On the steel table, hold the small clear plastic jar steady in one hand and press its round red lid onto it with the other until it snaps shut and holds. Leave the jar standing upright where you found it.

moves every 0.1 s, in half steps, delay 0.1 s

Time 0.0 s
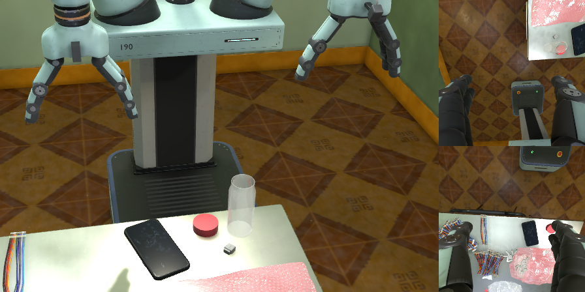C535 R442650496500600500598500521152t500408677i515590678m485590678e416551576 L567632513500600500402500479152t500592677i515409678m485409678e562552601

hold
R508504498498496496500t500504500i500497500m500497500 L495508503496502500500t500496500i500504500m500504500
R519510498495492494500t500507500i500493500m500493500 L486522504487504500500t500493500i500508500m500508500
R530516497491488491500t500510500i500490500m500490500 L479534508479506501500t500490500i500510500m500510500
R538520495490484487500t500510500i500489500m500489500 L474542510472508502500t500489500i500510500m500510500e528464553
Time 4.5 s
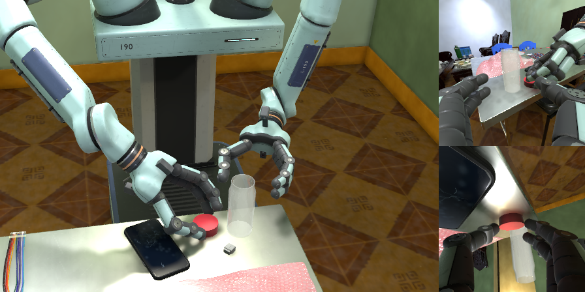C535 R500706485574566486532485594046t500465677i515534678m485532678e394618552 L524696506472512405404500528092t500558676i515443678m485443678e565601575

Rt500512496i500490497m500493497
Rt500521492i500481494m500488495
Rt500524491i500478493m500485495
R500502500t500524492i500474493m500487496
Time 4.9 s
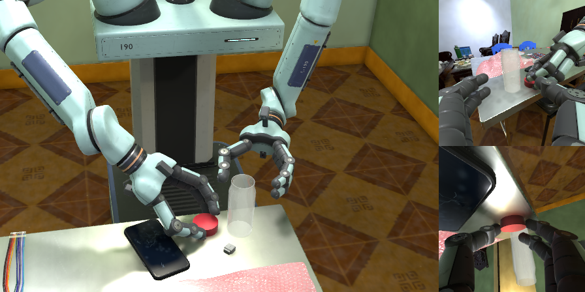C535 R500707485574566485532485593037t500469675i515535678m485522675e394619552 L524696506472512405404500528092t500558676i515443678m485443678e565601575

Ri500472492m500492498
Ri500471492
hold
hold
R501490502500502500500
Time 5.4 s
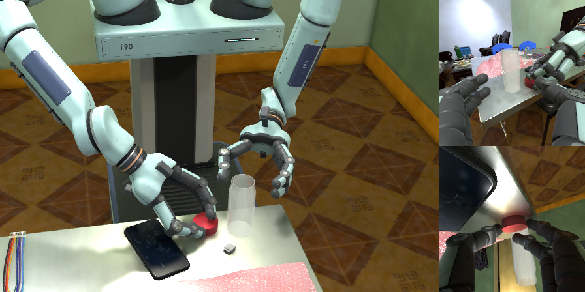C535 R500707485574566486532484593031t500471675i515537678m485511672e394619552 L524696506472512405404500528092t500558676i515443678m485443678e565601575

R501476502500506500500
R503456501500510500500
R504444503500514500500
R503434501500516500500
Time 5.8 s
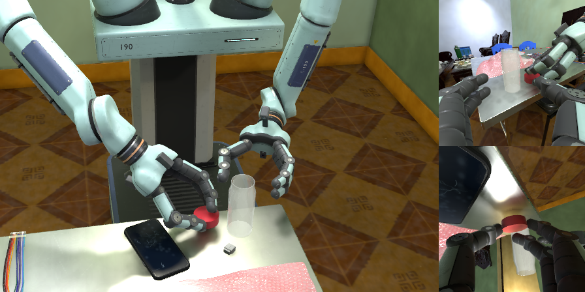C535 R500701485573566482537484592030t500472675i515537679m485511672e394614552 L524696506472512405404500528092t500558676i515443678m485443678e565601575

R501430502500516500500t500520494i500469491
R504428503500518500500
R505428502500518500500
R505428502500518500500
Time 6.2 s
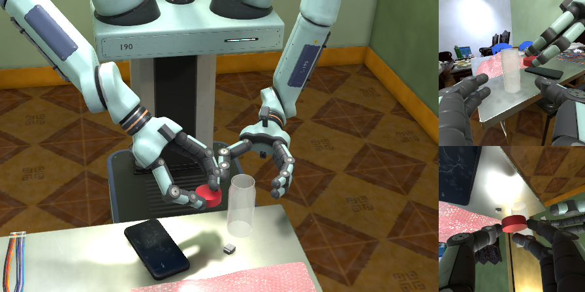C535 R501686485570566472548484586030t500471676i515537679m485511672e394598555 L524696506472512405404500529092t500558676i515443678m485443678e565601575

R507428501500518500500
R510428502500518500500
R513428500500518500500
R516430501501518502500
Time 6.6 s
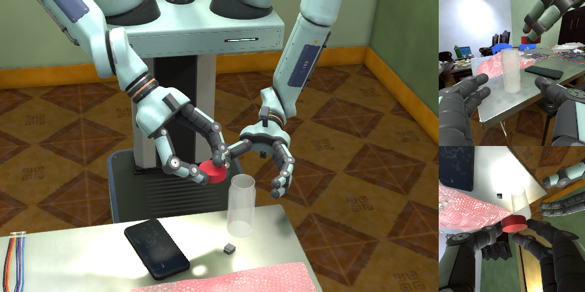C535 R502671485566565463559484579030t500471676i515537679m485511672e399580560 L524696506472512405404500529092t500558676i515443678m485443678e565601575

R522436500501518502500
R537454498500518500500
R547480497500518500500
R546518498498518501500
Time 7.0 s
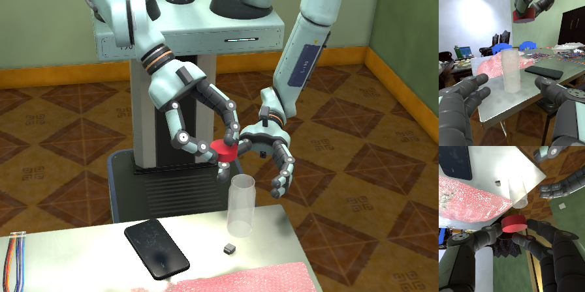C535 R508660485561566455569484570030t500471676i515537679m485511672e411564566 L524696506472512405404500528092t500558676i515443678m485443678e565601575

R539544499498518501500
R529556500500516500500
R520550500500514500500
R513538500499512503500e544508495
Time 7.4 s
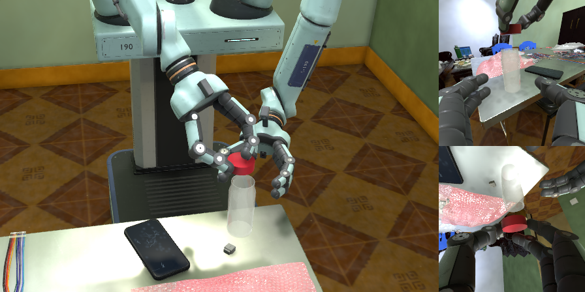C535 R515668484555565448577484562030t500471676i515537679m485511672e428562565 L524696506472512405404500528092t500558676i515443678m485443678e565601575

R510524502499508503500e530506497
Re517504499
R500504500
hold
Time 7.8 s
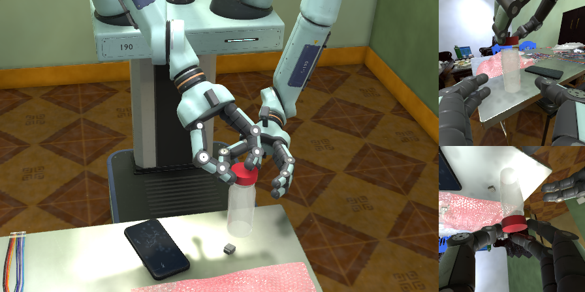C535 R517673485552566446580485558030t500471676i515537679m485511672e434564564 L524696506472512405404500528092t500558676i515443678m485443678e565601575

hold
L494508478t500499500i500501500m500501500
L488514457t500496500i500505500m500505500
L482518442
L482514440t500496500i500505500m500505500e466516489
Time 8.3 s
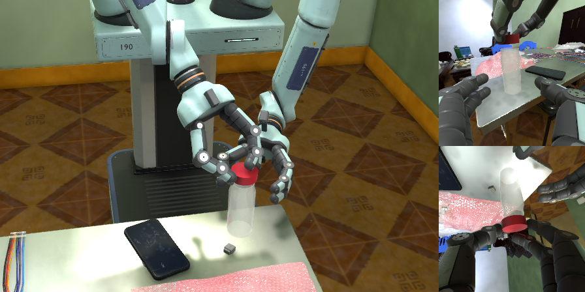C535 R517673485552566446580485558030t500471676i515537679m485511672e435564564 L523697501472512405404500529091t500557676i515444678m485444678e563603574

L482510444t500495500i500505500m500505500e464514490
L487506453t500495500i500505500m500505500e468506493
L491504467t500495500i500505500m500505500
L495502480t500495500i500505500m500505500
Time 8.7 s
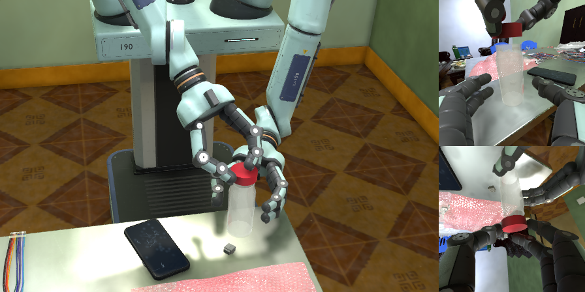C535 R517673484552566446580485558030t500471676i515537679m485511672e435564564 L520700489471512405404500529079t500552676i515450678m485450678e557606572

L496502491t500495500i500505500m500505500
L498500496t500495500i500505500m500505500
Lt500495500i500505500m500505500
Lt500495500i500505500m500505500
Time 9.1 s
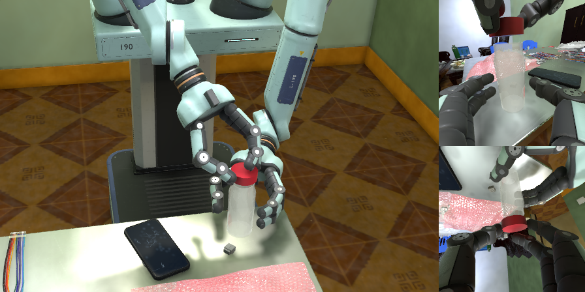C535 R517673484552566446580485558030t500471676i515537679m485511672e435563564 L519700487472512405404500529068t500546676i515456678m485456678e555607572

Lt500495500i500505500m500505500
Lt500495500i500505500m500505500
Rt500519494i500468490 Lt500495500i500505500m500505500
Lt500495500i500505500m500505500
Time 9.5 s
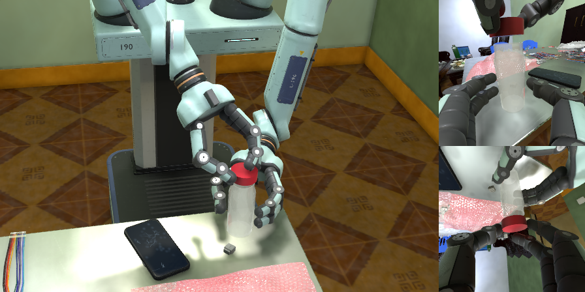C535 R517673484552566446580485558030t500471676i515537679m485511672e434564564 L519700487472512405404500528057t500540677i515461678m485461678e555607572

Lt500495500i500505500m500505500
Lt500495500i500506500m500506500
Lt500498499i500502499m500502499
Lt500493498i500505498m500505498
Lt500488497i500508498m500508498
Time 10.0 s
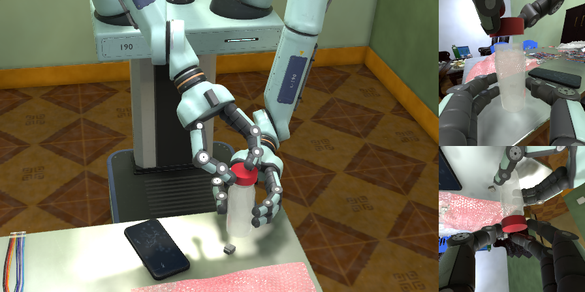C535 R517673484552566446580485558030t500471676i515537679m485511672e434564564 L519700487472512405404500528049t500537677i515466678m485466678e555607572

Lt500486497i500509498m500510498
Li500510498
Lm500511498
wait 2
R500502504503500496500
R499504507506500495500
R498506505
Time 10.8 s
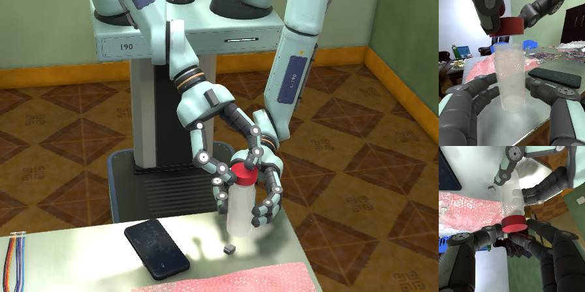C535 R517673485552566446580484558030t500471676i515537679m485511672e434564564 L519700487472512405404500528046t500535676i515466678m485466678e555607572

R501508502
R503510501
R500512500
R497514499
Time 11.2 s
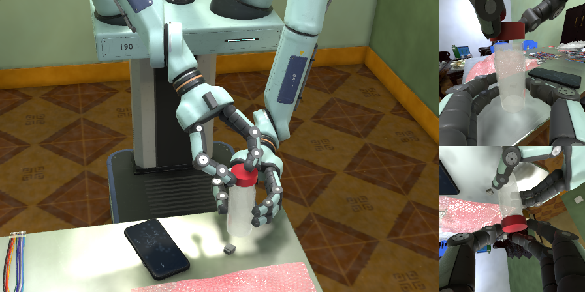C535 R517674485553566447580482558030t500471676i515537679m485511672e432565563 L519700487472512405404500528046t500535676i515466678m485466678e555607572

R500516500
R500524500
R497534499
R496540497t500522491i500472493
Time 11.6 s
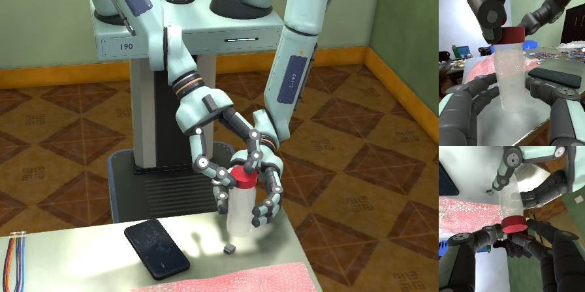C535 R517676485554565447579482558030t500472676i515537678m485511672e432567562 L519700487472512405404500528046t500535676i515466678m485466678e555607572

R497548499
R499552498
R496556502
R496556502
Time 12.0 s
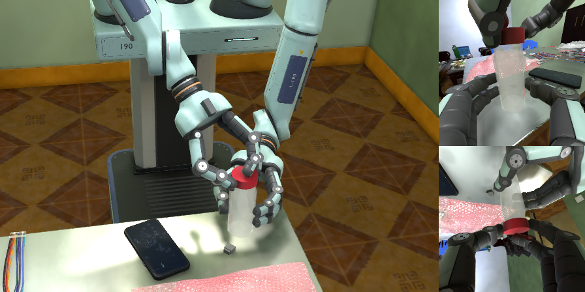C535 R517677485555564446579482558028t500475674i515540679m485511670e431569560 L519700487472512405404500528046t500534676i515466678m485465678e555607572

R496556502
hold
hold
R496542502
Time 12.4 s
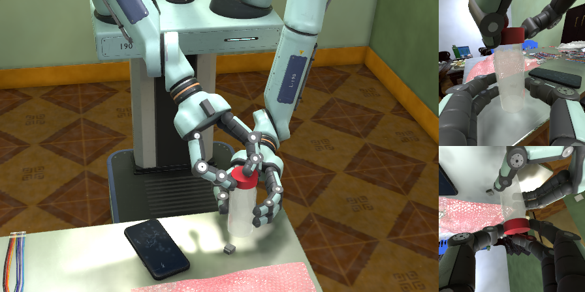C535 R517677484555563446579481559028t500475673i515541678m485512670e430570560 L519700487472512405404500528046t500534676i515465678m485465678e555607572

R496528502
R498514501
R498504501
R500498500
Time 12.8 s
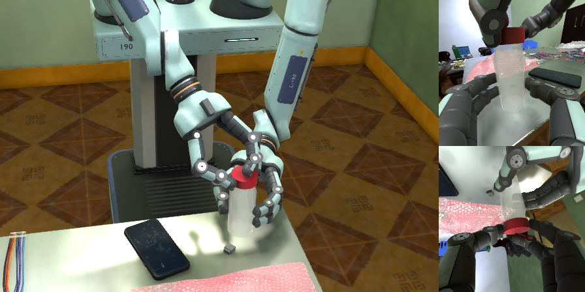C535 R517677485555565447579481558028t500475674i515541679m485511671e430569561 L519700487472512405404500528046t500534676i515466678m485465678e555607572

R500496500
R500496500 L500500500
hold
hold
